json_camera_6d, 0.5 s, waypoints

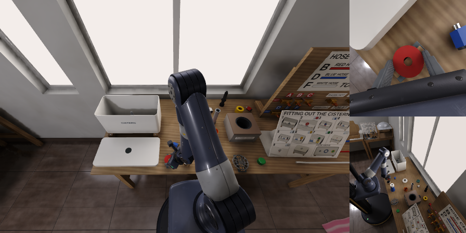R -30 257 797, -41 38 83, 49 -68 55, 61. Base. Camera 802, 0 -63 -77
{"arm": {"position": [-0.030, 0.257, 0.797], "rotation": [-0.771, -0.630, -0.099, 0.485, -0.680, 0.550], "gripper": 0.061}, "base": [0.000, 0.000, 0.000]}

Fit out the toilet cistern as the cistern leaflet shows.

{"arm": {"position": [-0.050, 0.170, 0.717], "rotation": [-0.783, -0.613, -0.109, 0.460, -0.687, 0.563], "gripper": 0.057}, "base": [0.000, 0.000, 0.000]}
